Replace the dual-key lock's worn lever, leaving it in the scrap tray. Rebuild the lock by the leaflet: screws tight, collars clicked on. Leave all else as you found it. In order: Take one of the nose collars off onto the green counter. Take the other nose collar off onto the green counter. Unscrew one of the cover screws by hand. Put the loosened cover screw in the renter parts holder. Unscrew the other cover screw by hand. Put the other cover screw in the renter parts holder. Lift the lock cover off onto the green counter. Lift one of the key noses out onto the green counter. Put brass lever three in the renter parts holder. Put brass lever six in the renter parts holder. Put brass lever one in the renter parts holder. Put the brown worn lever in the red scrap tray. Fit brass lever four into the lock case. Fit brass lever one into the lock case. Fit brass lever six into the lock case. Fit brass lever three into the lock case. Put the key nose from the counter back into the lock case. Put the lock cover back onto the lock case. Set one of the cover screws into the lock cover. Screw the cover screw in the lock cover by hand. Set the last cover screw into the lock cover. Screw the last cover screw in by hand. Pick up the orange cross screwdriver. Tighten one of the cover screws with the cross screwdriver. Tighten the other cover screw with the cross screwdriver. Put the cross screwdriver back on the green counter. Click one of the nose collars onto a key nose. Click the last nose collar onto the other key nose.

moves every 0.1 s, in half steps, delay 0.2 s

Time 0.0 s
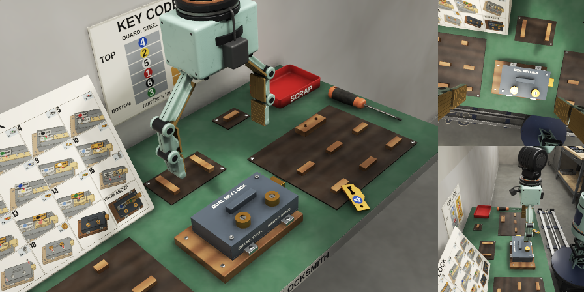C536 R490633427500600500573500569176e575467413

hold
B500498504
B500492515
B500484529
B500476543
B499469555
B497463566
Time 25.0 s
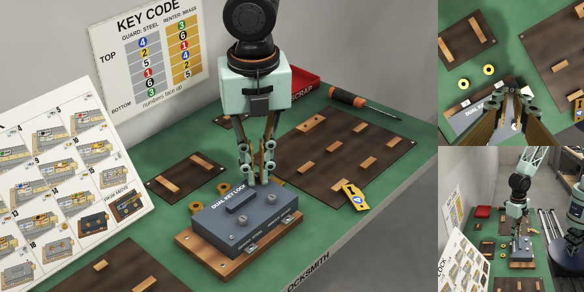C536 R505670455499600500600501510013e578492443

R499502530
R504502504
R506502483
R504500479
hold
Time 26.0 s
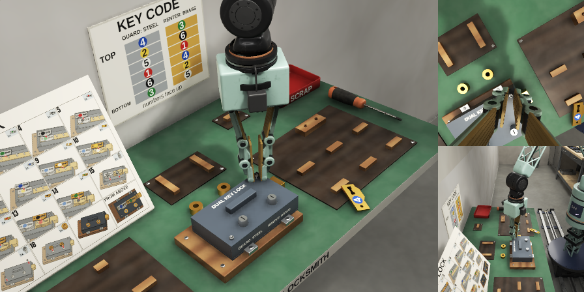C536 R505670458500600500600500510012e578493445

hold
hold
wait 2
R500498500
R500498500500482500500
R500498500500450500500
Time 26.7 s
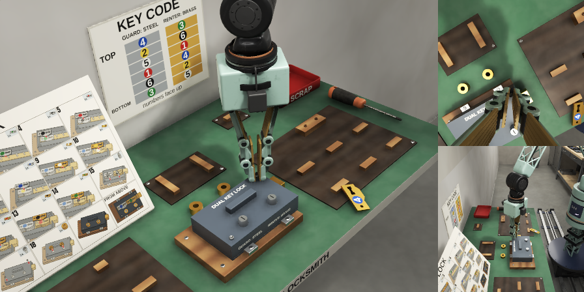C536 R505669458500600500600500510007e578493445

R500500500500426500500
R500500500500416500500
R500500500500416500500
R500500500500418500500
R500500500500418500500
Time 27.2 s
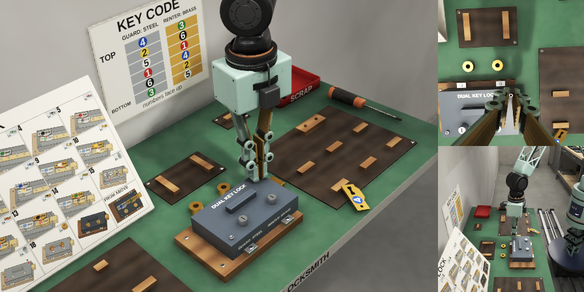C536 R505669458500600500580500560007e578493445

R500500500500418500500
R500500500502416500500
R500500500502418500500
R500500500500418500500
R500500500500418500500
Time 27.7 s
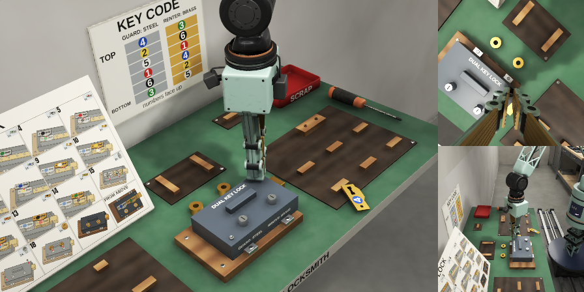C536 R505669458500600500508500600007e578493445

R500500500500418500500
R500500500500416500500
R500500500500416500500
R500500500500416500500
R500500500500418500500
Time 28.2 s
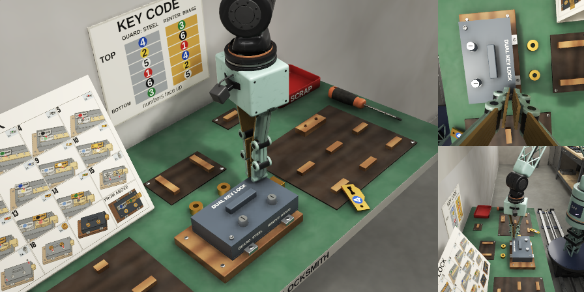C536 R505669458500600500443500582007e578493445

R500500500500418500500
R500500500500418500500
R500500500500418500500
R500500500500416500500
R500500500500416500500
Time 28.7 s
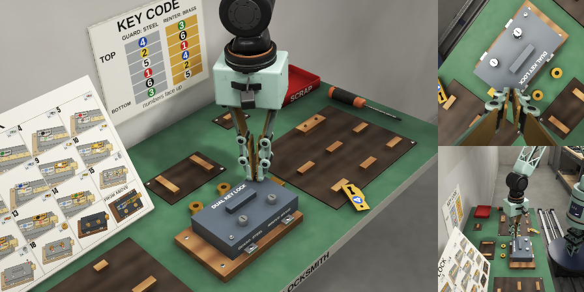C536 R505669458500600500401500512007e578493445

R500500500500418500500
R500500500500418500500
R500500500500416500500
R500500500500418500500
R500500500500418500500
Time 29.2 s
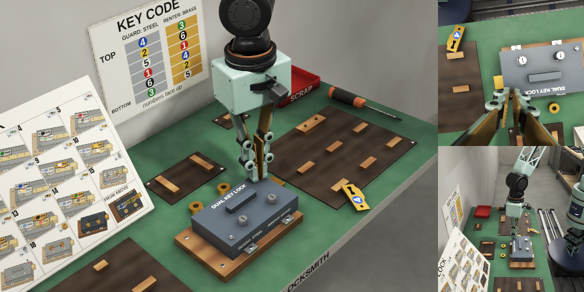C536 R505669458500600500420500440007e578493445

R500498500500436500500
R500494500500468500500
R500494500
hold
hold
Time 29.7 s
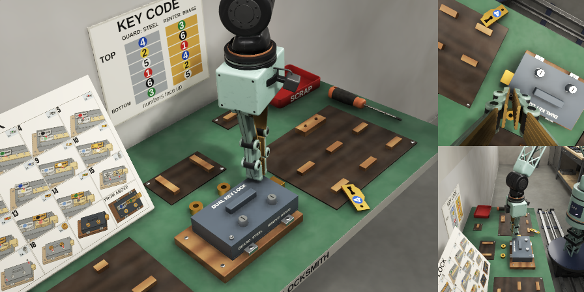C536 R505668458500600500454500411007e579492445

R500488500
R502476502500502500500
R507464509500512500500
R512462521500526500500
R520472536500544500500
R528486547500558500500
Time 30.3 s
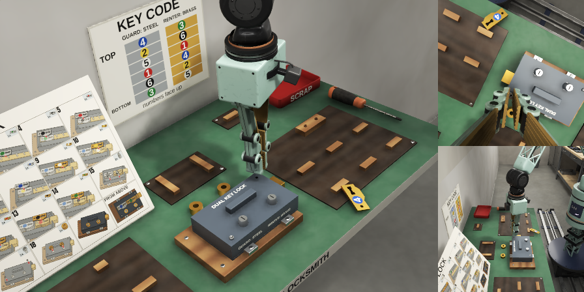C536 R506664458500600500451500413007e581490445

R532496553500568498500
R533498555500568498500
R533502555500568498500
R532500553502568498500
R532498553502568500500
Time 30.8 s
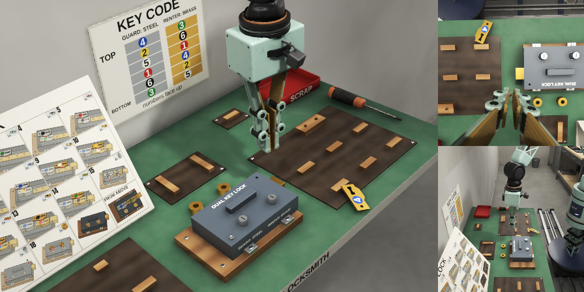C536 R513660470500600500414500449007e587485452

R532500553502568500500
R534500554502568500500
R532500553502568498500
R532498553502568498500
R532500553500568498500
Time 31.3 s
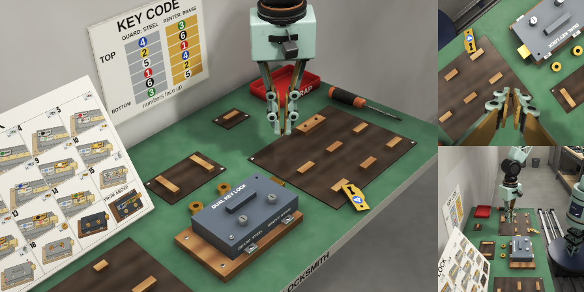C536 R522660486499600500401499517007e592483463

R534500552500568500500
R534502554502568500500
R532502553502566498500
R532500553502568498500
R532500553502568498500
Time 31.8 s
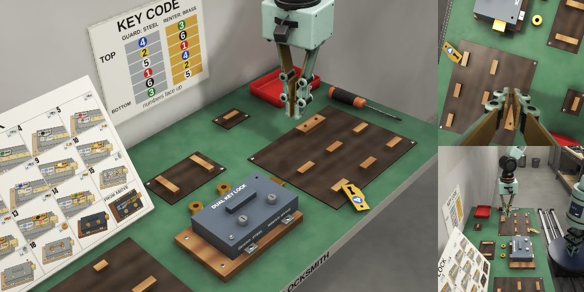C536 R531660500499600499430500572007e597482471

R533500555502568500500
R533500555502568500500
R532504553500566498500
R530520547500560498500
R525540539502552498500
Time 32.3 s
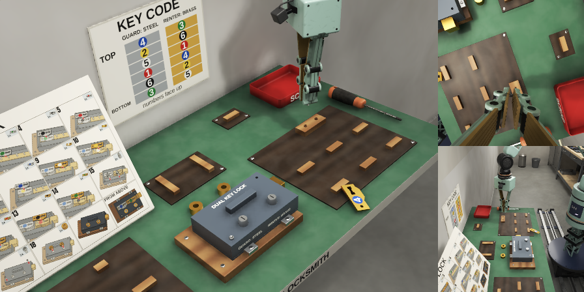C536 R540660514499600500486500599007e602481480

R515556526502536500500
R508558513502518500500
R505542505502506500500
R502518502
R502502500
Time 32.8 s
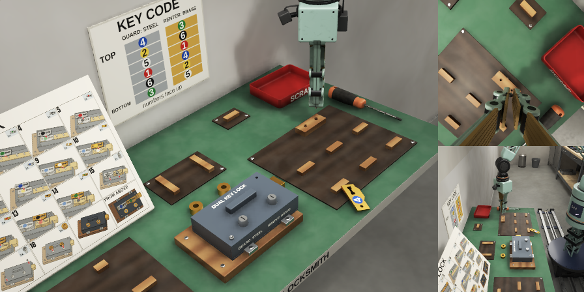C536 R544672521500600499520501598007e598489488

hold
hold
hold
R498508500
R498516500
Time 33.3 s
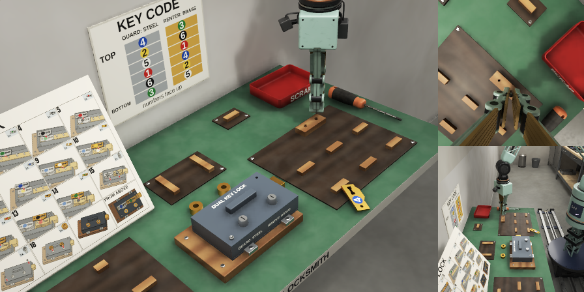C536 R544673522500600500520500598007e598489488

R498522500
R500520498
R500518498
R500518500
R500512500
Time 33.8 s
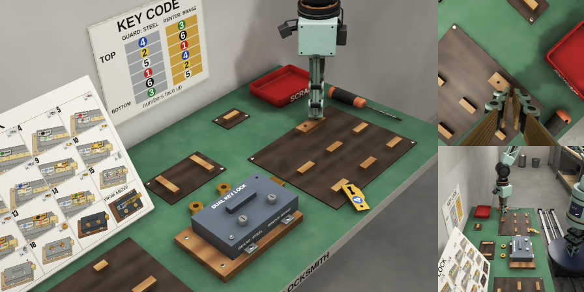C536 R544678521500600500520500598007e596492489

hold
hold
R500500500500500500510
hold
hold
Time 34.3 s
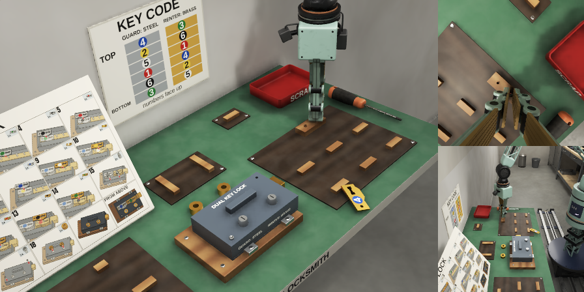C536 R544679521500600500520500598007e595493490

hold
hold
hold
R500496500
R500486500
R497462494500502500500
